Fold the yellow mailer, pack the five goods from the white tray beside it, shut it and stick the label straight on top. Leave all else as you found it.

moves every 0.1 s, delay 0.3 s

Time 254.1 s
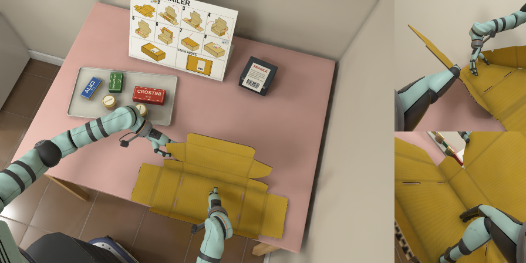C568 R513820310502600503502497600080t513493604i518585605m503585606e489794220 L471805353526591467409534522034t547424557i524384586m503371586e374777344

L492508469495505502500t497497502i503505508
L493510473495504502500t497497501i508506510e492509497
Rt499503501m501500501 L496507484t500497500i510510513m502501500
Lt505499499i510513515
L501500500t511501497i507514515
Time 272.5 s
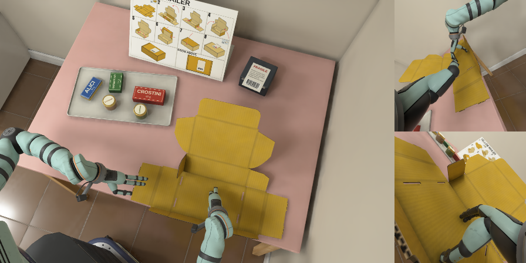C568 R513820310501600502501498600078t514495603i518585605m503586605e489794221 L433796323497600500401497490032t557421548i522380583m504372587e349772354

hold
hold
hold
hold
hold
hold
hold
hold
Rm501496502
hold
hold
Rm501497502
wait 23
Lm500499498
hold
Rt502503501i500498500m501494502
R499504499t503500499i500503499m501500502
R499491499t503499499i500505499m501502502
R500475500t500496500m501503502
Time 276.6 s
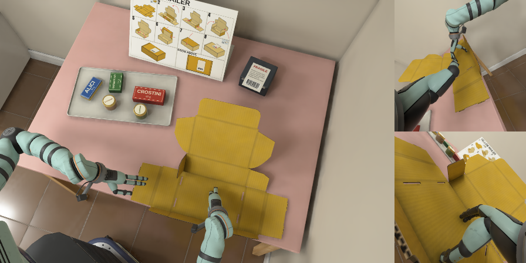C568 R513820310501600502501498600078t514495603i518585605m503586605e489794221 L433796323497600500401497490033t557421548i522379581m504372587e349772354

R499462500t497495501m500503500
R498459499m499502498
R499459499t498498500
R500462500
R500467501e508485510
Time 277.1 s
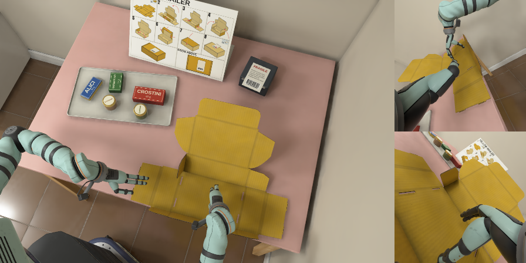C568 R513809310501600499501501600080t514491604i518590604m504589607e493790222 L434796323496600500401496490032t557421548i522379581m504372587e349772354

R500478501
R499490500
hold
hold
Lt503503502i500505505m500504504
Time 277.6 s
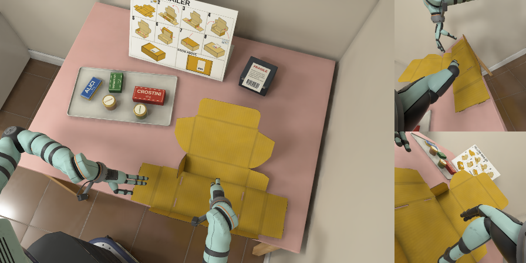C568 R513793311500600498501502600080t513490603i518590604m503590605e499781225 L434796323496600500401496490032t557421548i522379581m504372587e349772354

Lt512518517i496539523m500546519
Lt509538535i496538522m500544516
Lt488558548i497521512m500529506
Lt452566541m500502499
Lt447548524i499498501
Lt463530505i499500500
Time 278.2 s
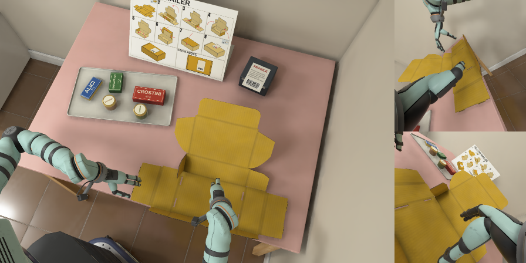C568 R513793311500600498501502600080t513490603i518590604m503590605e499781225 L434796323496600500401496490016t568437564i519409602m504408606e349772354

Lt485516497
Lt493509498i500499500
hold
hold
Lt499501500
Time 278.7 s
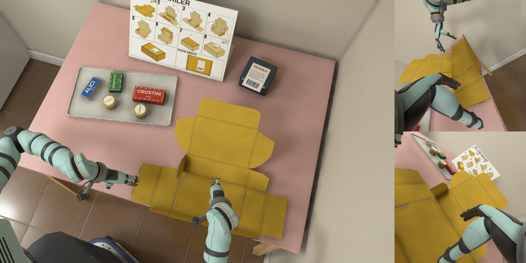C568 R513793311500600498501502600080t513490603i518590604m503590605e499781225 L434796323496600500401496491081t517506605i517414605m504411605e349772354

hold
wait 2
B500495505
B499483516
B499468529
B499455540
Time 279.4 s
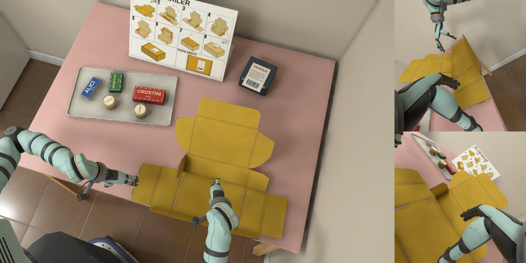C568 R513793311500600498501502600080t513490603i518590604m503590605e499781225 L434796323496600500401496490081t513511603i518411604m504411605e349772354

B499447547
B499444551
L499499500 B499445550
B499451544
B499461535
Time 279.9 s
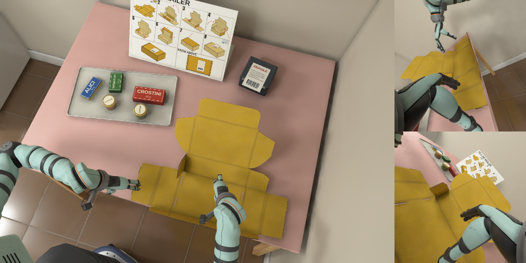C568 R517793314500600499489501599080t513490603i518590604m503590605e513781227 L437796317496600500402496479081t513511603i518411604m504411605e349772337

B500475523
hold
hold
hold
hold
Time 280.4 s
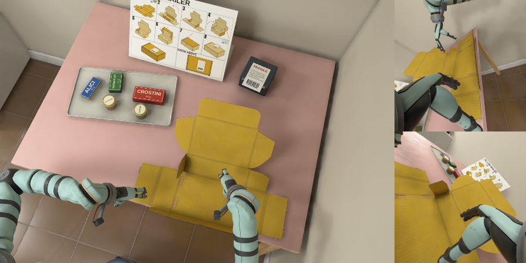C568 R523794319500600499475501597080t513490603i518590604m503590605e530781233 L443796310496600499407496465081t513511603i518411604m504411605e351772317

hold
hold
hold
hold
R499498498 L500499499t500499500i500502501
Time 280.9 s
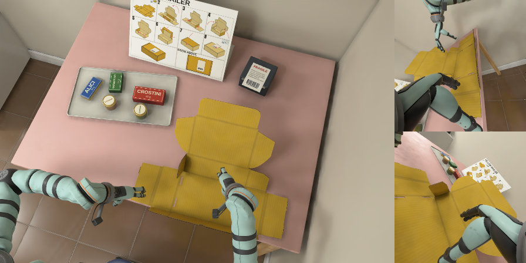C568 R522793320501600499474502597080t513490603i518590604m503590605e531781233 L442796310497600499407496464081t513511603i518411604m504411605e352772317

R507497489500499500500 L509499495502496498500t500494501i500509501m500506500
R516497479500498500500 L519498490504491497500t500488501i500514501m500511500
R523496470501498500500 L528499486505487496500t500487501i500512500m500512500
R527496464501497500500 L533500485506484495500i500510500m500512500
R529496462500497500500e511499469 L535500484506483494500t500494499i500511500m500512500
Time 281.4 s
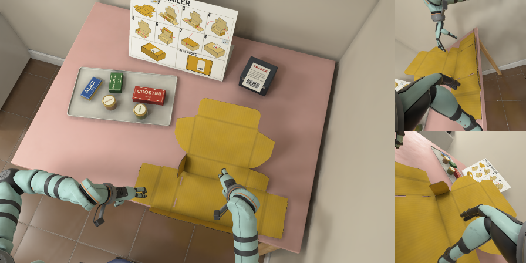C568 R523793318501600499474502597080t513490603i518590604m503590605e532781231 L444796310498600500407498462081t513510603i518414605m504412605e354773317

R529495462499497501500e509498470 L535500483507483494500t500496499i500512500m500512500
R528495462499497501500 L535500483507483494500t500492500i500510500m500512500
R527496463500497500500 L535500483507484494500t500490500m500505500
R524496468500497500500 L535500483507484494500t500491500i500503500m499505500
R519496475 L534500483507483493500t500495500m499501500
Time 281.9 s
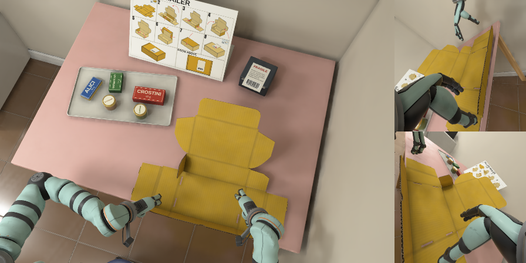C568 R538792299500600500469500595080t513490603i518590604m503590605e538781214 L462797302505599511423511438049t513495605i518434606m504431606e377778315

R510497486 L534501484507483493500t501493499i500507499m500506499
L534501484507483494500t500498500i500501500m500502500e542504465
L534501483507484494500t500493498i500503499m500502499e543493469
L534501483506484494500t500499500i500497500m500499500e541484472
L531500486506486495500e537480474
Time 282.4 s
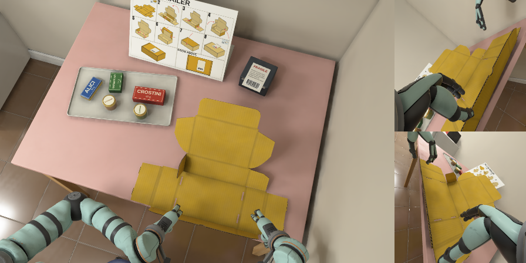C568 R549791284500600500465500594080t513490603i518590604m503590605e541778201 L482798294510596525448527419030t513484605i518442605m503440605e403785300

L524499488505489495500e530480478
L512499493503493497500e517488488
L502499498e506495496
L499499500
hold
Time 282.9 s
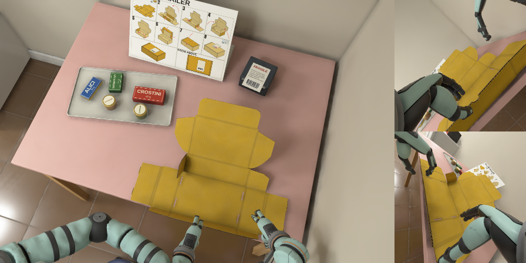C568 R549791284500600500465500594080t513490603i518590604m503590605e541778201 L500799286510592539475540412027t513481604i518441605m503441605e424778284

L499500500
L500508503e501493507
L501518507e502487511
L501521510e503485511
L501520510e503485508
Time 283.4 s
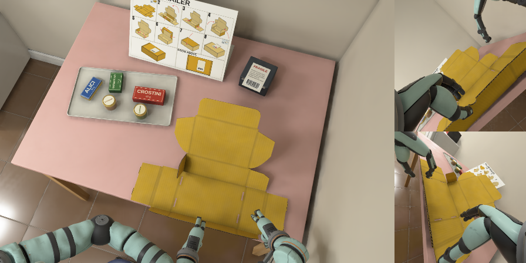C568 R549790285500600500465500594080t513490603i518590604m503590605e541778201 L501799286510591540477541412028t513481605i518441605m503441605e425777283

L501521509e504487505
L501521509e503492501
L501520509e501498499
L501518509e501500498
L500510505e500501498
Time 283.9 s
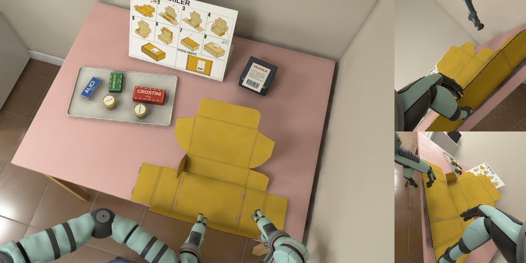C568 R549790285500600500465500594080t513490603i518590604m503590605e541778201 L502811291510591540477541412028t513481605i518441605m503441605e426770287

L499502501e500500499
Le500499499
L498498499
Lt500497500i500502500m500502500
Lt500495500i500504500m500505500
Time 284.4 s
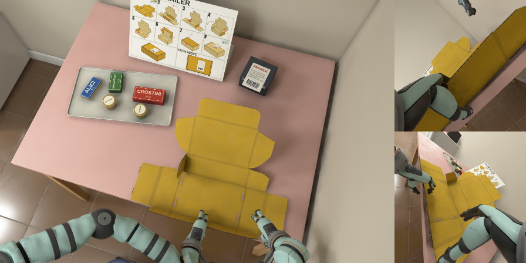C568 R549790285500600500465500594080t513490603i518590604m503590605e541778201 L503819295510591540477541412028t513481605i518441605m503441605e427770286

Lt500495500i500504500
Lt500495500i500504500m500505500
Lt500496500i500504500m500505500
Lt500496500i500504500m500505500
Lt500496500i500504500m500505500
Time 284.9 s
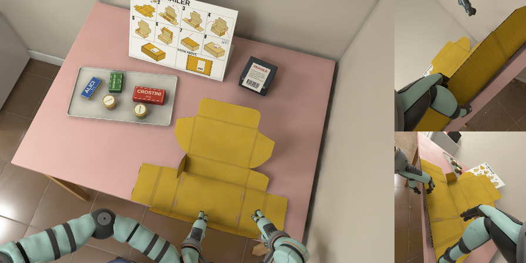C568 R549791285500600500465500594080t513490603i518590604m503590605e541778201 L503819295510591540477541412019t513476605i518445605m503445605e427770286

Lt500496500i500504500m500505500
Lt499495500i500505500m500505500
Lt499495500i500505500m500500499
Lt500495500i500505500m500499500
Lt500495500i500505500
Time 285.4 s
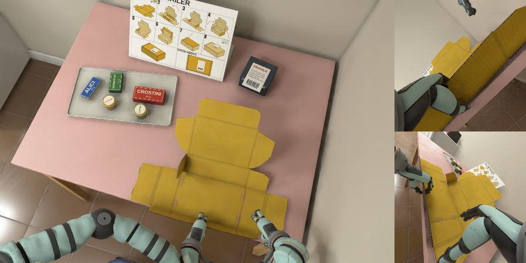C568 R549790285500600500465500594080t513490603i518590604m503590605e541778201 L503819295510591540477541412007t513470605i517451605m503452605e427770286

Lt501493497i500505498m500503499
Lt502480490i499513493m500508496
Lt504469481i498521487m501511494
Lt505468480i498523487m501511495
hold
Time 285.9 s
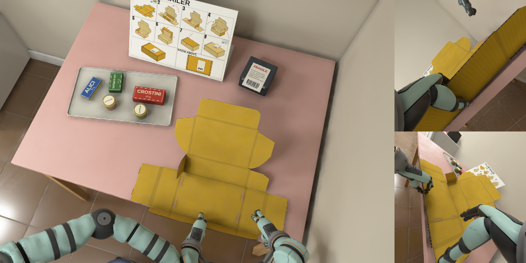C568 R549790284500600500465500594080t513490603i518590604m503590605e541778201 L503819295510591540477541412000t513466605i518454606m503453605e427770286

hold
hold
Lm500511494
hold
L498497499
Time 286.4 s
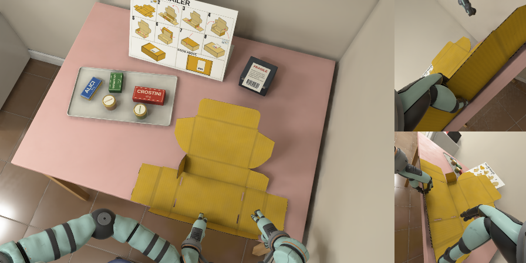C568 R549790284500600500465500594080t513490603i518590604m503590605e541778201 L503819295510591540477541412000t513464604i518455605m504454605e427770286

L497497498
hold
L498498499
hold
hold
L499498501495500501500
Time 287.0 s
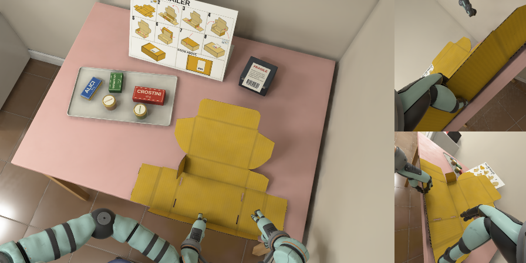C568 R549790284500600500465500594080t513490603i518590604m503590605e541778201 L503819294510591540477541412000t513464604i518455605m503454605e426770287

L499497502489500502500
L499497504486500503500e499487511
L499498504484500504500e501481511
L499497504483500504500e501481511
L500497503484500504500e501483509
L500497504485500504500e502485507
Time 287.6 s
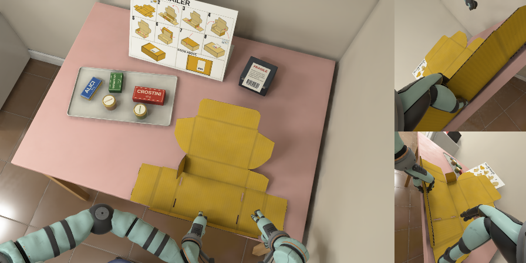C568 R549790285500600500465500594080t513490603i518590604m503590605e541778201 L503819295506597524476525406000t513464604i518455605m503455604e426768290

L500497503487500503500e501486505
L499497501492500501500
hold
hold
hold
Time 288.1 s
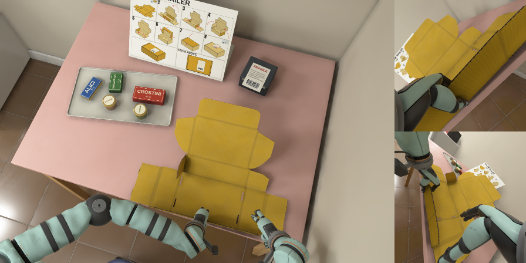C568 R549790285500600500465500594080t513490603i518590604m503590605e541778201 L503818296500600498475498403000t513465604i518455605m503455604e426759294

L498489500e502490502
L498480500e502484504
L496478502
L492481504500501500500
L486488509500503500500
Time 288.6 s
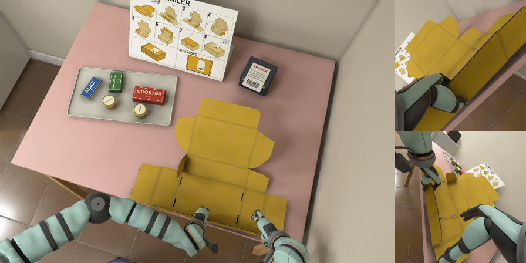C568 R549790285500600500465500594080t513490603i518590604m503590605e541778201 L503816296500600497475497403000t513464604i518455605m503455604e426756296

L480495513500504501500
L478499515500504501500
L478499515500504500500
L478498515500504500500
L478498515499504500500
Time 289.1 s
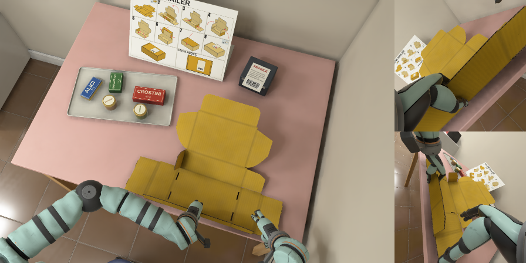C568 R549790285500600500465500594080t513490603i518590604m503590605e541778201 L497810301499600497470497405000t513465604i518456605m503455604e421752303

L479499515499504500500
L479499515500504501500
L478499515500504501500
L478498515500504500500
L479499515500503500500
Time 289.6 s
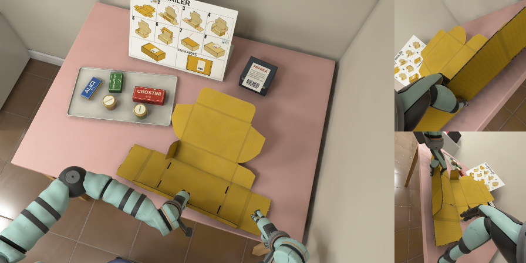C568 R549790284500600500465500594080t513490603i518590604m503590605e541778201 L486810310499600497463497407000t513465604i518456605m503455604e408752314

L480500514500503500500
L486504509500503500500
L492510504
L496512502
L498511501
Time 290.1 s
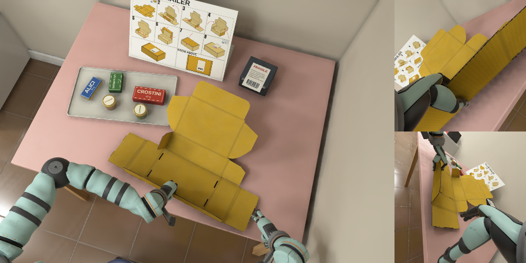C568 R549790285500600500465500594080t513490603i518590604m503590605e541778201 L475810318499600497456497410000t512465604i518456605m503455604e395752320

L499511499
L499511499
hold
L499501499
hold
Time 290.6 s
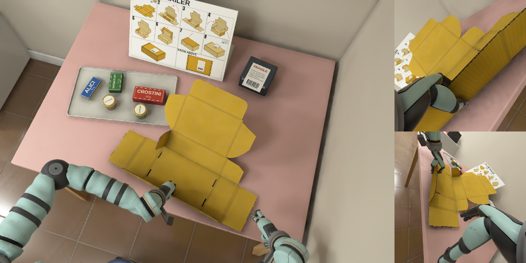C568 R549790284500600500465500594080t513490603i518590604m503590605e541778201 L474817318499600497455497411000t512465604i518456605m503455604e393756320

hold
hold
L501498499 B500501500
L503498497 B500504500
L505498496 B501508500
L507499495 B501511500
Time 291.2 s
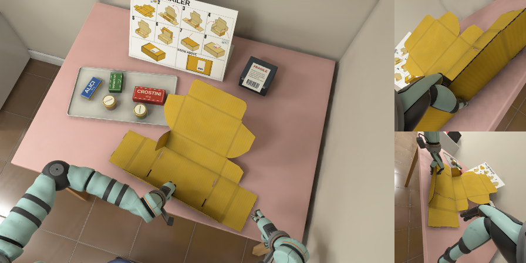C568 R549790285500600500465500594080t513490603i518590604m503590605e541778201 L474818318499600497455497411000t512465604i518456605m503455604e393757320

L508499495e513498495 B501513500
L510498493 B501513500
L511498492 B501513500
L511499493 B501513500
L509498494 B501512500
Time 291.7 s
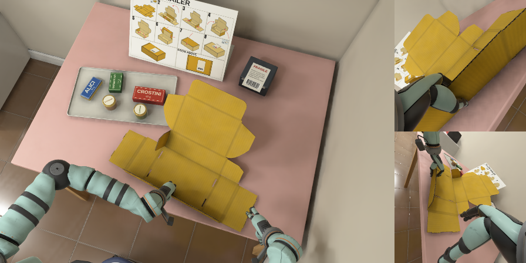C568 R544790287500600500465500594080t513490603i518590604m503590605e537778203 L474818319499600497456497410000t512465604i518456605m503455604e393757320

L506498496 B501509500
L504498496 B500506500
hold
hold
hold
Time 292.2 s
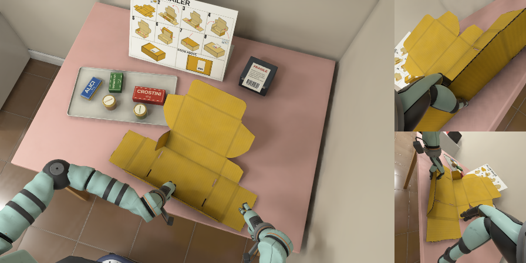C568 R539790290500600500465500594080t513490603i518590604m503590605e532778206 L474818319499600497455497411000t512465604i518456605m503455604e394757320

hold
hold
Lt504469481i498522487
hold
hold
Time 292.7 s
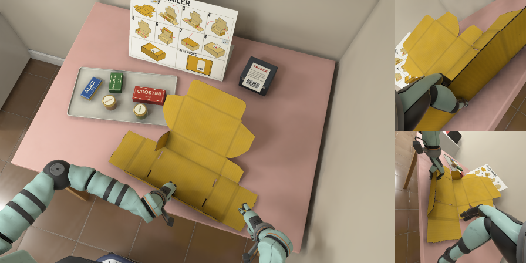C568 R539791290500600500465500594080t513490603i518590604m503590605e531778206 L474818318499600497455497411000t512465604i518456605m503455604e393757320

L499499499
L499502499
L499504499
L498505499
L498507499
L498509499
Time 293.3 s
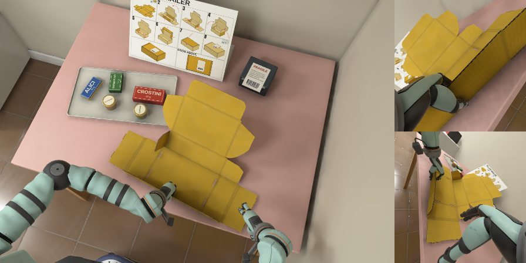C568 R539790290500600500465500594080t513490603i518590604m503590605e531778206 L474819318499600497455497410000t512465604i518456605m503455604e393758320

L498510499t506467480i498520488
L498510499
hold
hold
R493500497500494500500 L498510499
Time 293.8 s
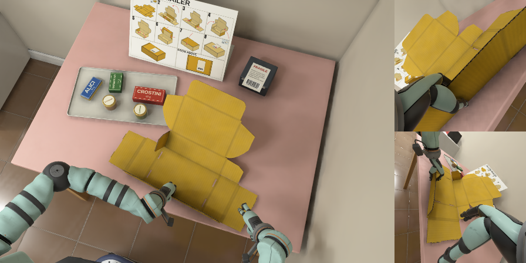C568 R539790290500600500465500594080t513490603i518590604m503590605e531778206 L474819318499600498455498411000t512465604i518457604m503455603e393758320

R486502493499487499500 L498512499
R483503491498484499500
R481504490498483499500
R480505490499482499500 L498512498
R480505490499481499500
R480507491498481500500e498504501 L498512498
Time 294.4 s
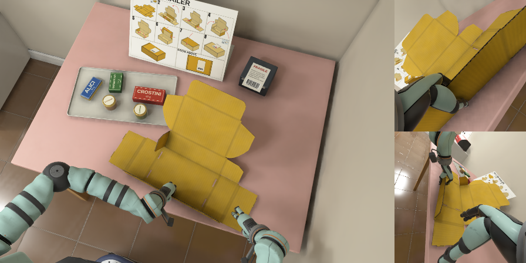C568 R534791287501600499451502587080t513490603i518590604m503590605e531778205 L474820318499600498455498411000t512465604i518457604m503456603e394759320

R480512492498483500500
R482520497499488500500 L498513499
R486527502499494500500
R490529506
R494526510
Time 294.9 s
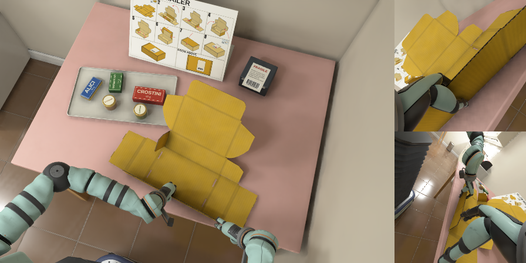C568 R523796281504600497425505566080t513490603i518590604m503590605e530780204 L474820318499600498455498411000t512465604i518457604m503456603e394759320

R503514518e492510518 L498512498
R510502526e497502527
R508498530e499497530 L498513498
R503497531e497496530
R496500530
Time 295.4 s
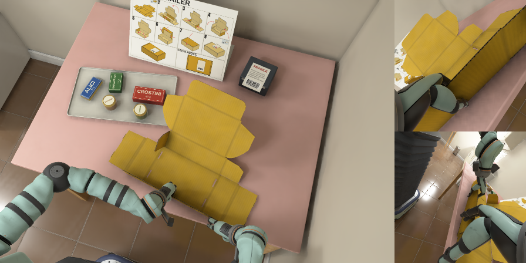C568 R520810286504600497421505561080t513490603i518590604m503590605e525788209 L474820318499600498455498411000t512466604i518457604m503456603e394759320

R490504527
R486511523
R484514519
R479510514m500501500
R476504509
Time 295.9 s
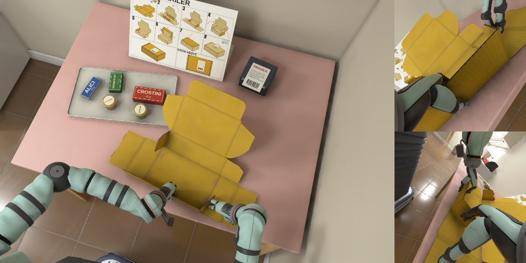C568 R520811301503600496421505561080t513490603i518590604m504589605e522787224 L474820319499600498455498411000t512465604i518457604m503456603e394759319

R477500504
R479500500e493508500
R480500496e493509497
R482501494
R488500496
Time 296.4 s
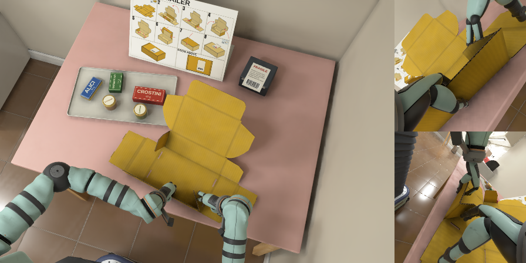C568 R509815308504600497421505562080t513490603i517588605m503590605e517790229 L474820318499600498455498411000t512466604i518457604m503456603e394759319

R498499499i501502499
R511499504
R522498508
R529498504
R533497497 L498513498
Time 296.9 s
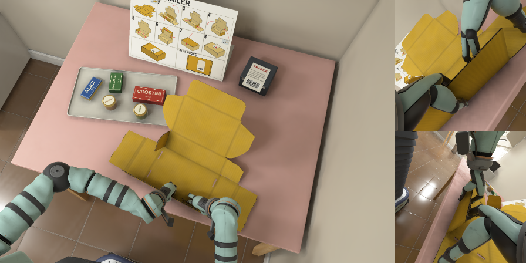C568 R502815306504600497421505562080t513490603i517589604m503590605e515793227 L474820318499600498455498411000t512466604i518457604m503456603e394759320

R532493490i500503499
R528488487i500502499
R520478490e512488495
R514469493e512484498
R517468491500503500500e514482494
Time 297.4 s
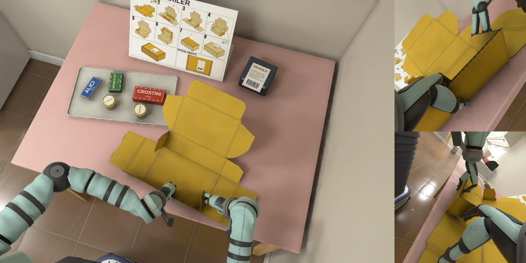C568 R517814306504600497421505561080t513490603i518587605m503590605e520788227 L474820318500600498455498411000t512466604i518457604m503456603e394759320

R524473485500506500500e515484488
R531482480500508500500e513488482
R535488478500509501500e510490480
R532492480500508501500
R525494484500506500500
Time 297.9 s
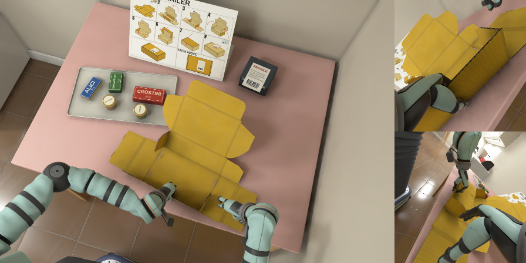C568 R528800299504600497424505565080t513490603i518585605m503590605e528780223 L474820318500600498455498411000t512466604i518457604m503456603e394759320

R514496491500504500500
hold
hold
hold
R500500501
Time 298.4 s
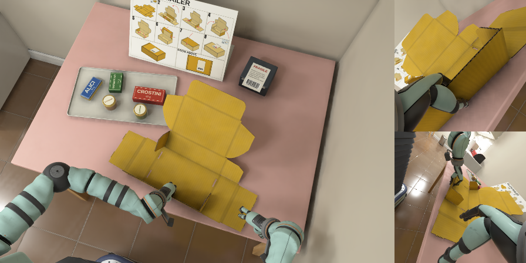C568 R543796289502600498433503574080t513490603i518585605m503590605e531776214 L474820318499600498455498411000t512466604i518457604m503456603e394759320

Rt510504501i501509497m500510498
Rt518513501m500518494
Rt517523501i502508497m500519493
Rt512535499i502508496m500518490
Rt507537494i502508496m500514491
Rt503537488i501508496m500511493
